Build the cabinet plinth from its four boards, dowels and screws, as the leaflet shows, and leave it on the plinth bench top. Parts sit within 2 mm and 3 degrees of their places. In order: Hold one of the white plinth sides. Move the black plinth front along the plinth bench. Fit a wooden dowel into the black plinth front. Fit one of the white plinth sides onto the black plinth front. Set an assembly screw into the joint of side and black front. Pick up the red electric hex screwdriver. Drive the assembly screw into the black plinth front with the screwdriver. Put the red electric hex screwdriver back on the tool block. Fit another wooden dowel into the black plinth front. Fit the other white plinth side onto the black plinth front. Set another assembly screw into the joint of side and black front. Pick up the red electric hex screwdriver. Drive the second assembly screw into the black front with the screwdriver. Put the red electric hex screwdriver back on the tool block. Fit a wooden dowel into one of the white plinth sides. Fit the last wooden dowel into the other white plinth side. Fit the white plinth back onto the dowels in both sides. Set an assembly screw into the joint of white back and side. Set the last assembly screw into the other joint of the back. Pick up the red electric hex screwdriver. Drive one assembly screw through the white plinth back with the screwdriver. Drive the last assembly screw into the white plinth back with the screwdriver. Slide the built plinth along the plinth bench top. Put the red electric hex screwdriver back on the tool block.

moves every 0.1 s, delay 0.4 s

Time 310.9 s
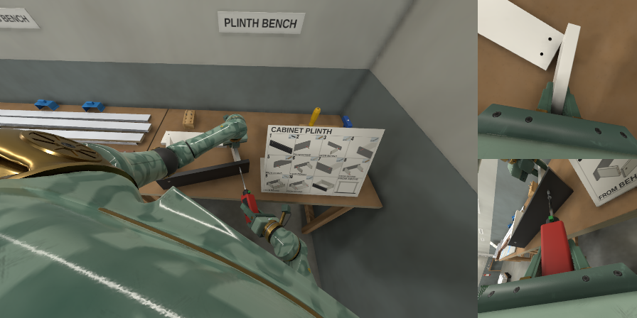C554 R508656305447543572575564517042e551615196 L490657384489593536597503524018e443597316 E533554

R498499505
hold
hold
hold
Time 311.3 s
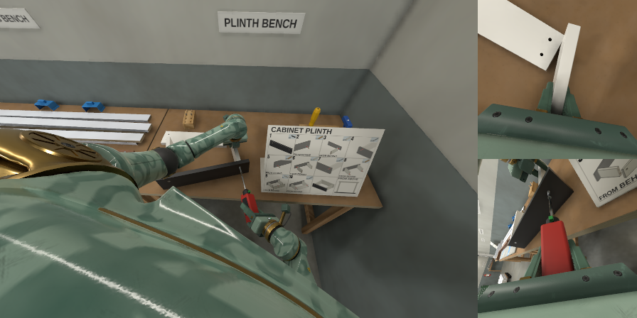C554 R507656305447543573575564517042e551615196 L490657384488593536597503524018e443597316 E533554

R498499505
hold
hold
hold
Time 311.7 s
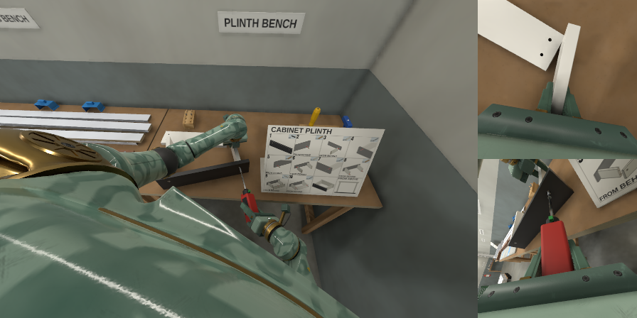C554 R507656305447543573575564517042e551615196 L490657384488593536597503524018e443597316 E533554

R498499505
hold
hold
hold
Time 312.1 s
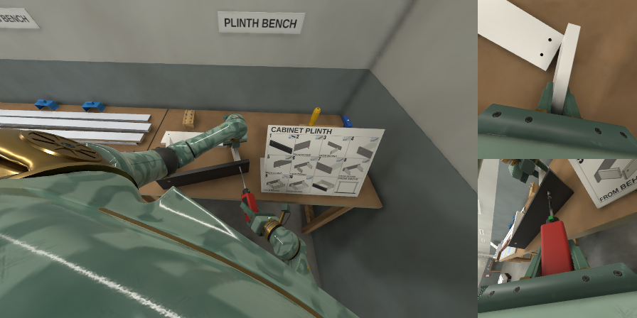C554 R507656306447543573575564517042e551615197 L490657384488593536597503524018e443597316 E533554

hold
R498500504
hold
hold
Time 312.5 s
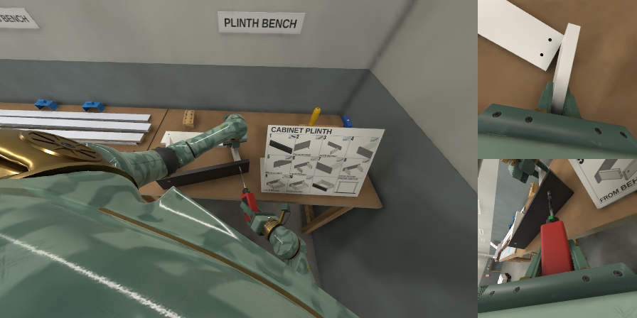C554 R507656306447543573575564517042e551615197 L490657384488593536597503524018e444597316 E533554

hold
R498499503
R498499503
R498499504
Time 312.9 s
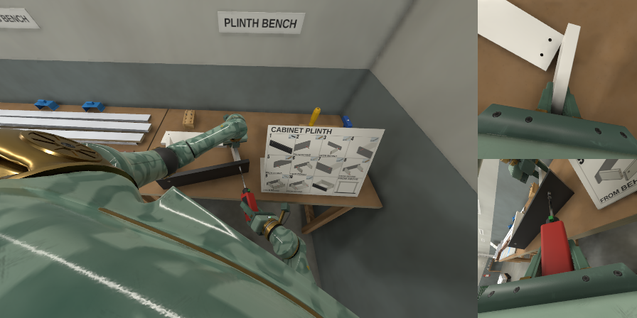C554 R507656306447543573575564517042e551615197 L490657384488593536597503524018e444597316 E533554

hold
hold
R498499504
hold
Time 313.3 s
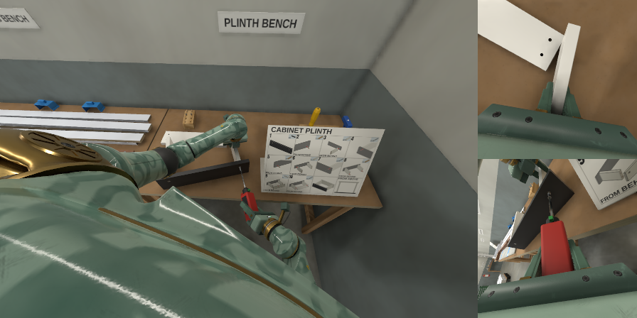C554 R507656306447543573575564517042e550615197 L490657384488593536597503524018e444597316 E533554

R498499504
R498500504
R497500505
hold
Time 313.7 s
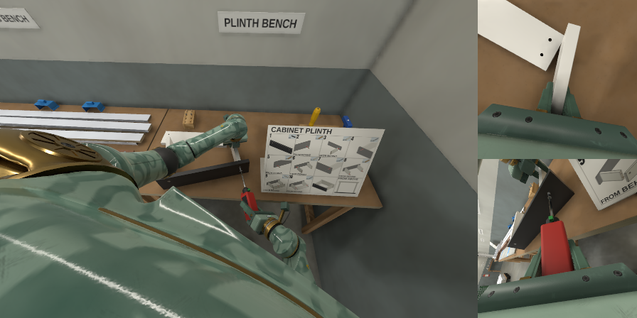C554 R507656307447543573575563517042e550615198 L490657384488593536597503524018e444597316 E533554

hold
R498499505
hold
R498499505
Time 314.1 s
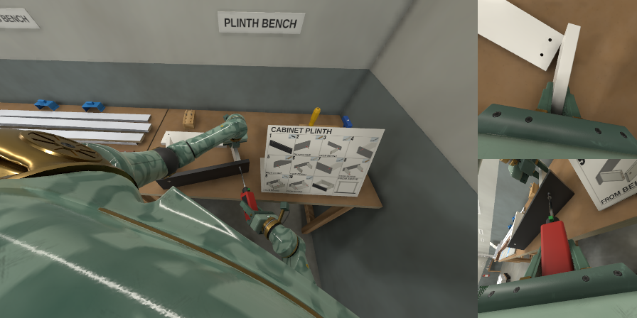C554 R507656307447543573575563517042e550615198 L490657384488593536597503524018e444597316 E533554

R497499505
R497499505
hold
R497499505
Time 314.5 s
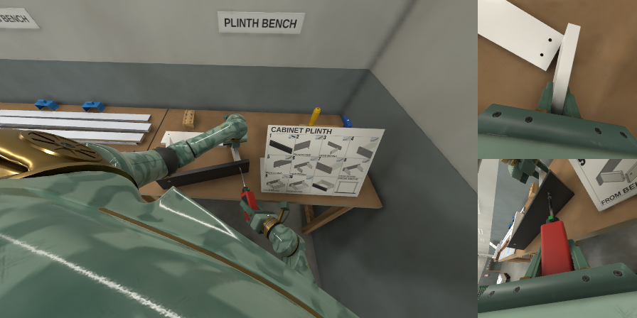C554 R507656307447543573575563518042e550615198 L490657384488593536597504524018e444597316 E533554

R497499505
R497499506
hold
hold
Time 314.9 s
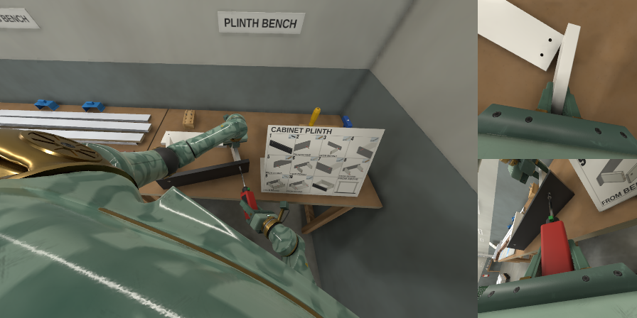C554 R507656308447543573576563517042e550615199 L490657384488592536597504524018e444597316 E533554

R498499505
R498499505
R497499505
R497499505
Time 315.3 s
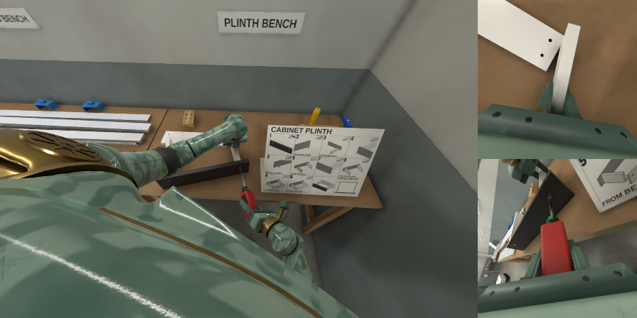C554 R507656308447543573576563518042e550615199 L490657384487592536597504524018e444597316 E533554

R497499506
hold
hold
R497499506
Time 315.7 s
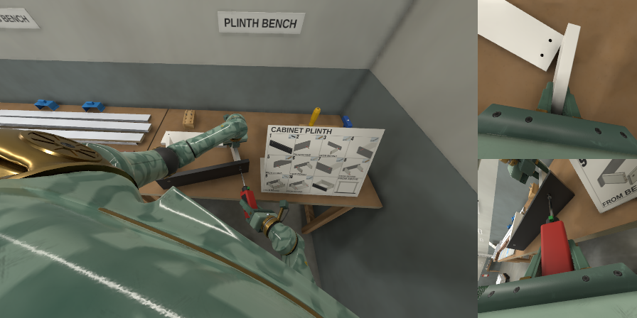C554 R507656309447543573576563518042e550615200 L490657384487592536597504524018e444597316 E533554

hold
hold
R497499506
hold
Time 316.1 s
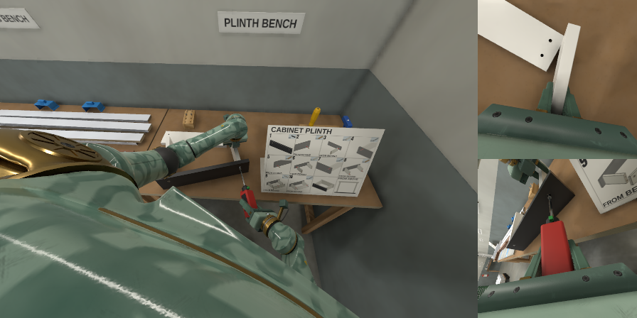C554 R507656309447543573576563518042e550615200 L489657384487592536597504524018e444597316 E533554

hold
R497499506
hold
hold
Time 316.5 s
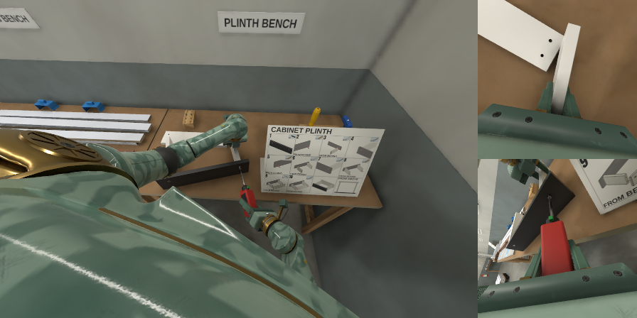C554 R507656310447543573576563518042e550615200 L489657384487592536597504524018e444597316 E533554

hold
hold
hold
hold
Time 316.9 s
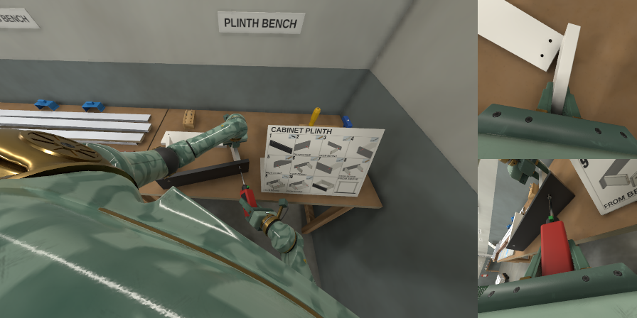C554 R507656310447543573576562518042e550615201 L489657384487592536597504524018e444597316 E533554

R498499504
hold
R498499504
R498499504
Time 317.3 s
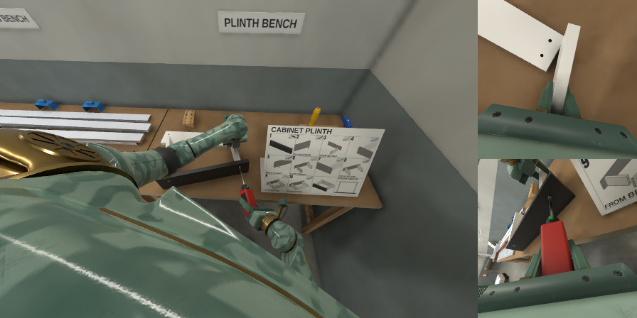C554 R506656310447543573576562518042e550615201 L489657384487592536597504524018e444597316 E533554

R498499504
R498499505
hold
hold
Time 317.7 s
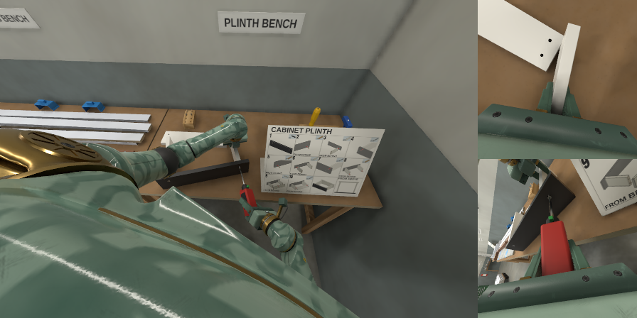C554 R506656310447543573576562518042e550615201 L490657384487592536597504524018e444597316 E533554

hold
R497499505
hold
hold
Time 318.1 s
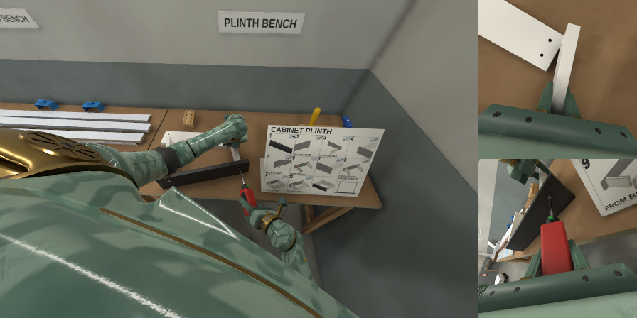C554 R506656311447543573576562518042e550615202 L490657384487592536597504524018e444597316 E533554

R498499505
hold
R498498505
hold
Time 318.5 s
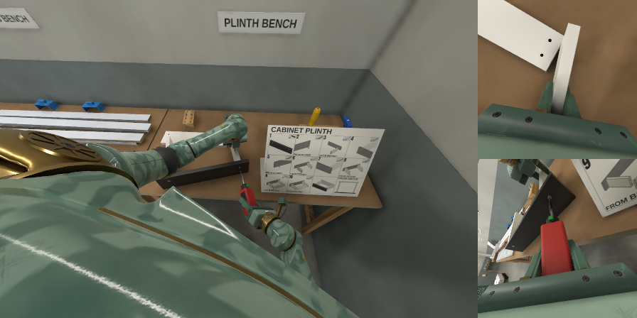C554 R506656311448543573576562518042e549615202 L490657384487592536597504524018e444597316 E533554

hold
R497499505
hold
hold
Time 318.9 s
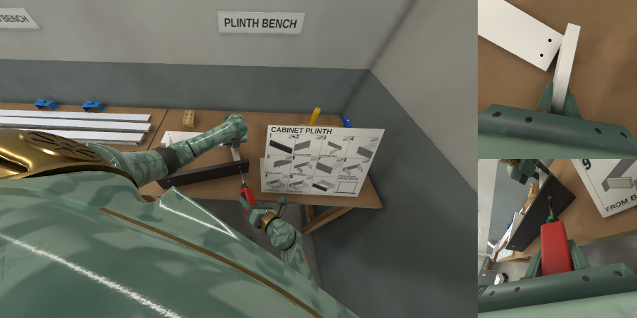C554 R506656312448544573577562518042e549615203 L490657384487592536597504523018e444597316 E533554

R498499505
hold
hold
hold
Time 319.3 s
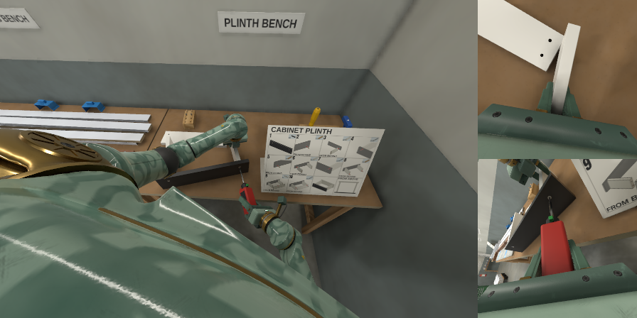C554 R506656312448544573577562518042e549615203 L490657384487592536597504524018e444597316 E533554

hold
hold
hold
R497498504
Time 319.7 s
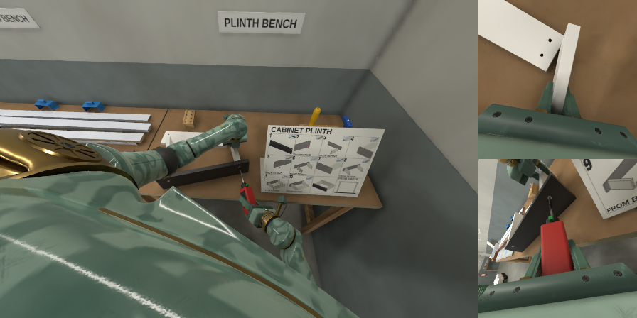C554 R506656312448543573577561519042e549615203 L490657384488593536597504524018e444597316 E533554

hold
R498499505
R498499505
hold
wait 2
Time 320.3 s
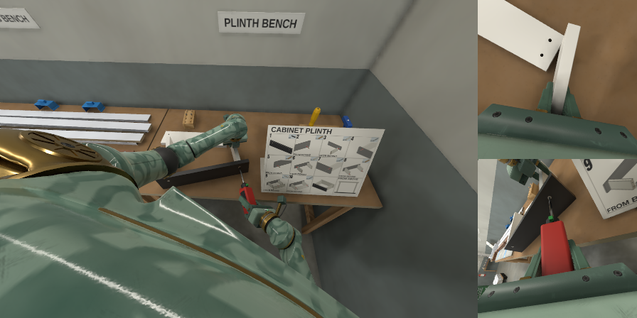C554 R506656312448544573577561518042e549615203 L490657384488592536597504524018e444597316 E533554

hold
R498498503
R498498500
R499499497
R500499495
R500499494
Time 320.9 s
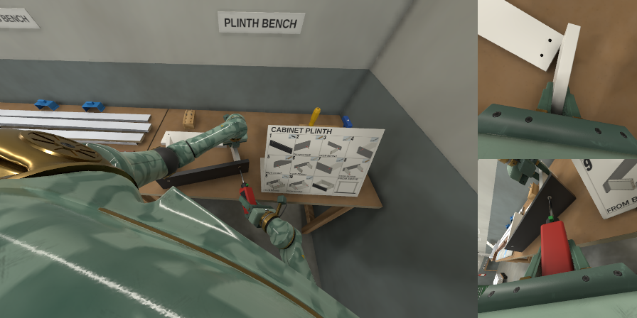C554 R506656312448544573577561519042e549615203 L490657384488592536597504524018e444597316 E533554

R500499493
R502499488
R503500482
R503500477
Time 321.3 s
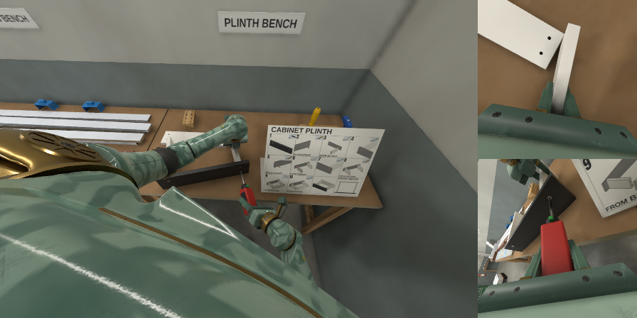C554 R506656311448544573577561518042e549615202 L490657383488593536597504523018e444597316 E533554

R504500475
R504499484
hold
hold
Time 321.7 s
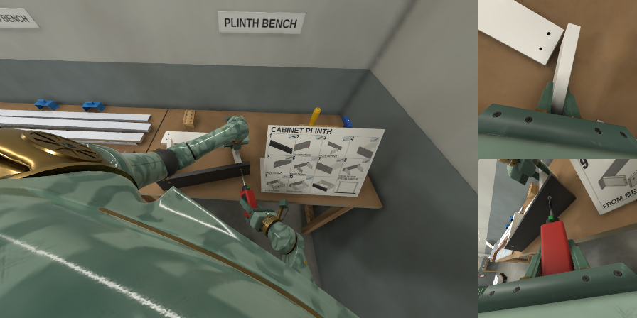C554 R507655308448544573577562517042e549615200 L491657381488593536597504522018e444598315 E533554

R512494492
R524487483
R532483477
R536481475
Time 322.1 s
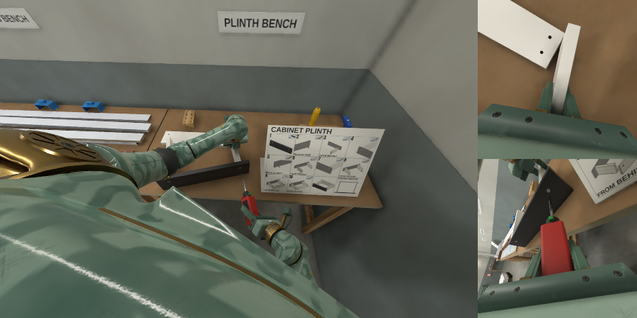C554 R508656302446543572574565517042e552615194 L490657383488593535597504524018e444597316 E533554

R538480474
R538479473
R538479473
R538479473
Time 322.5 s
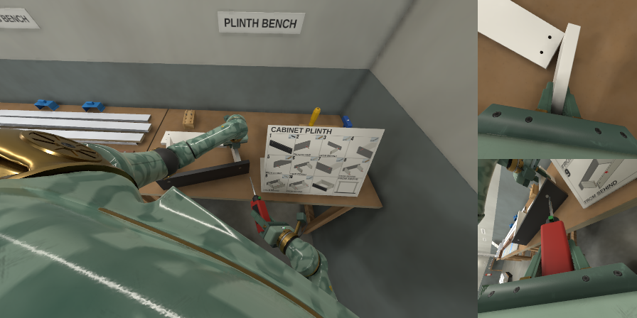C554 R519650295446543572575565516042e558614187 L490657383488593535597504524018e444598316 E533554

R538479474501500500500
R537480474
R533482477
R528485482
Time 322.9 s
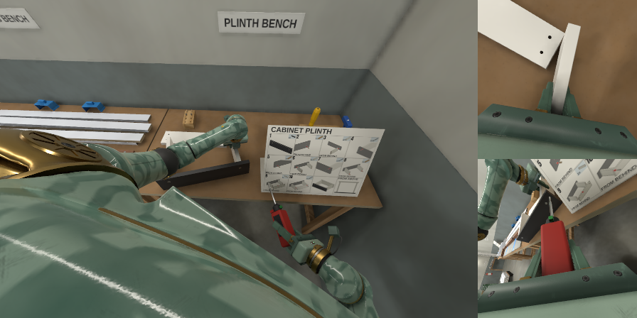C554 R535642283446543572574565516042e572608174 L490657383488593535597504524018e444598316 E533554

R516491490
hold
hold
hold
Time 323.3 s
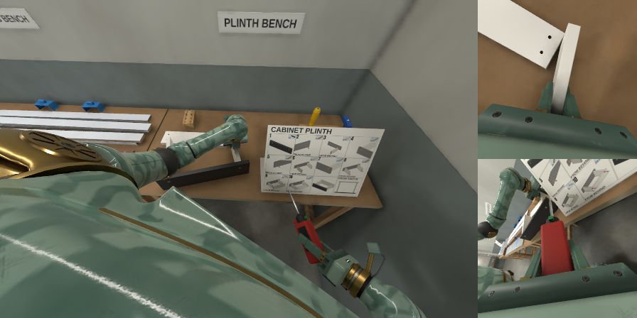C554 R552633272446543573574565517042e587595162 L490657383488593535597504524018e444598316 E533554

L501495498503500500500
R500499499 L502490496507500501500
L502486494510500502500
L502483492513500503500
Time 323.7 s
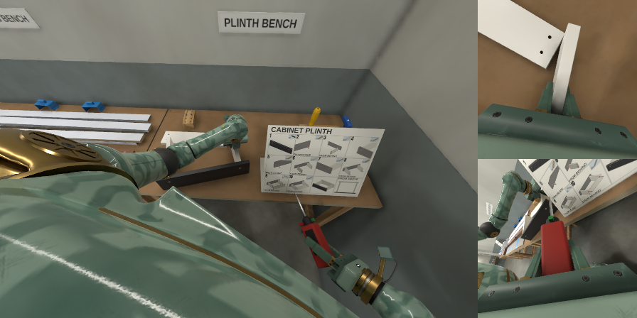C554 R553632271446543573574565517042e588594161 L490657383488593535597504524018e444598316 E533554

L503480490515500503500
L503480488516500504500
L503481487516500504500
L503482486516500504500
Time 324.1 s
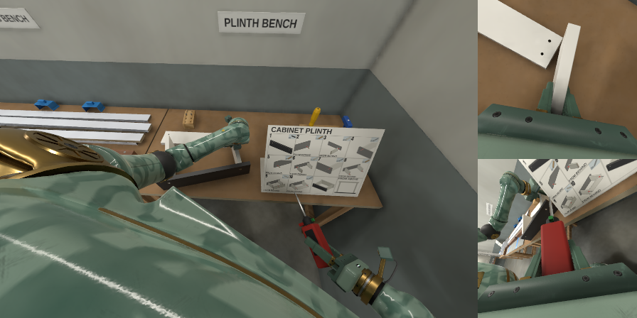C554 R553632271446543573574565517042e588594161 L491653381486588546597504523018e442599314 E533554

L503484486516500504500
L503485486516500504500
L504486487516500504500
L504487489517501504500
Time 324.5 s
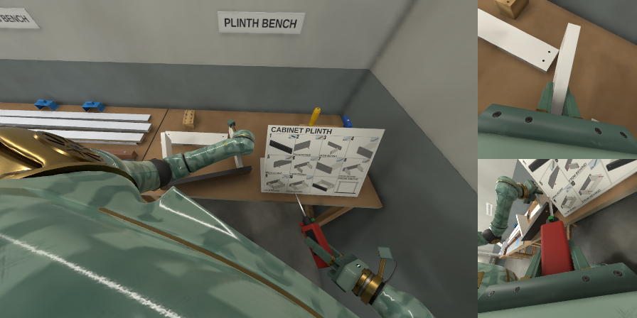C554 R553632271446543573574565517042e588594161 L493644376481571568597504524018e438603308 E533554

L504488491517501504500
L502489493517500504500
L502491493517500504500
L503492493517501504500
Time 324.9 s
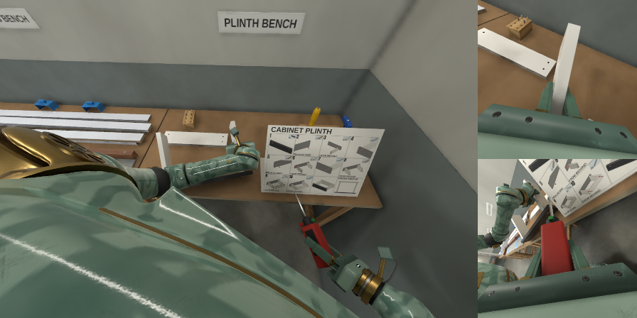C554 R553632271446543573574565517042e588594161 L494638371478554581597504524018e438605304 E533554

L503494494517501504500
L502496494517501504500
L502498493517501504500
L503500493517501505500
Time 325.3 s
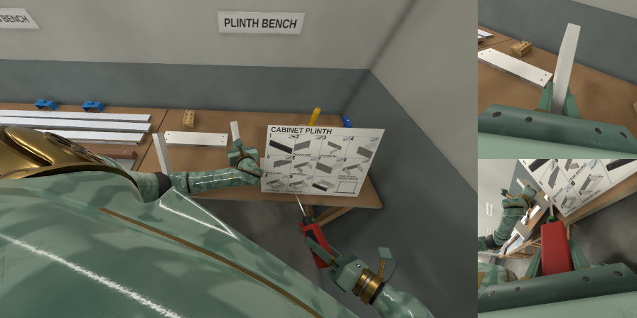C554 R553632271446543573574565517042e588594161 L496633367476530592597503524018e439607301 E533554

L503502492516501505500
L502504492515500504500
L501506491514500504500
L502507490512501504500
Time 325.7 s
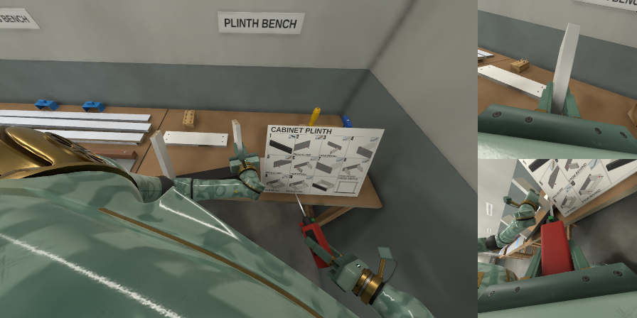C554 R553632271446543573574565517042e588594161 L498630363477500597597503523018e443609298 E533554

L502507490509501503500
L501508491507500503500
L501508493505500502500
L500507494503500502500
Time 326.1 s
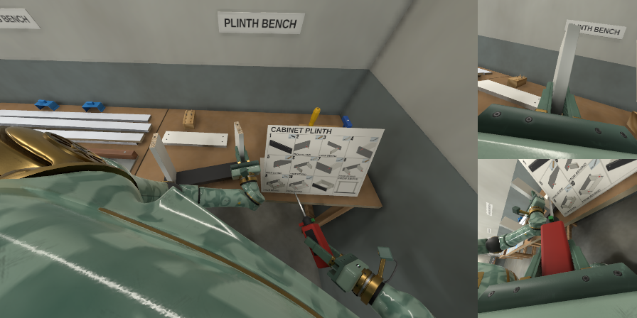C554 R553632271446543573574565517042e588594161 L499630359479474594597502523018e449610294 E533554

L500506498500500501500
L499505501498500501500
hold
hold
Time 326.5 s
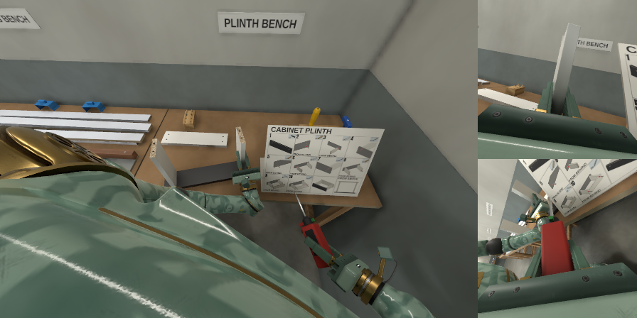C554 R553632271446543573574565517042e588594161 L500631354480461590597502522018e454612291 E533554

hold
L500502500499500500500
L501500499500500500532
L501499500
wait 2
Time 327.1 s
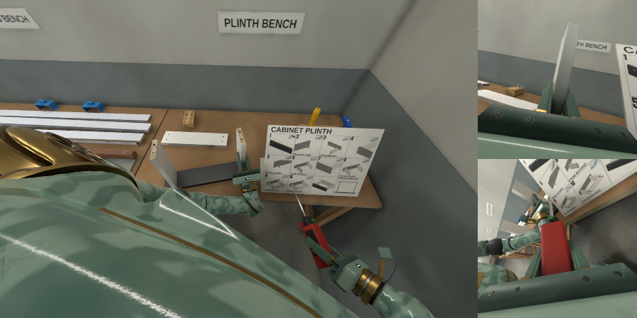C554 R553632271446543573574565517042e588594161 L501631354480461590597502522018e454612291 E533554

L499501498
L501505489
L504509480
L505510475
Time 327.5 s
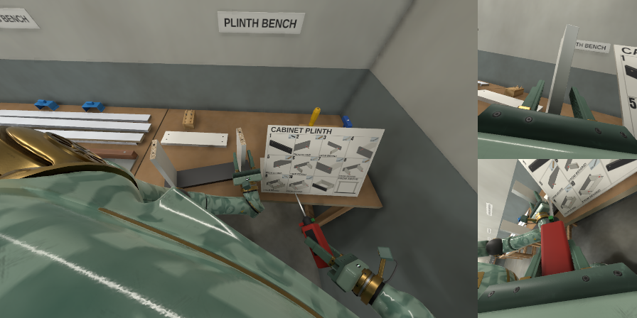C554 R553632271446543573574565517042e588594161 L501631354480461590597502522050e454612291 E533554

L505510474
L505511475
L505510477
L503505485
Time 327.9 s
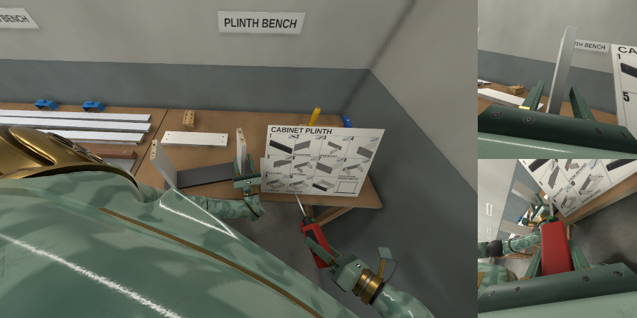C554 R553632271446543573574565517042e588594161 L502634348480461590597502522050e456613285 E533554

L501502495
hold
hold
hold
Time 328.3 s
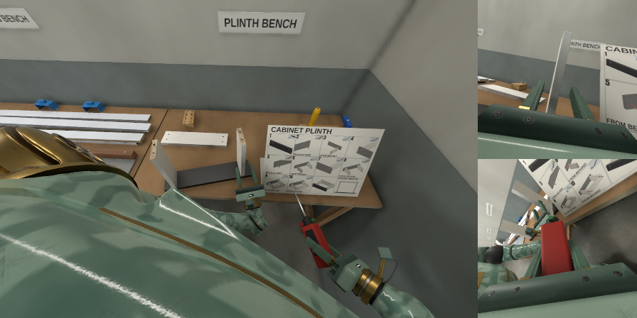C554 R553632271446543573574565517042e588594161 L504638338481461590598502522050e460614279 E533554

hold
L499500500
hold
L499500500
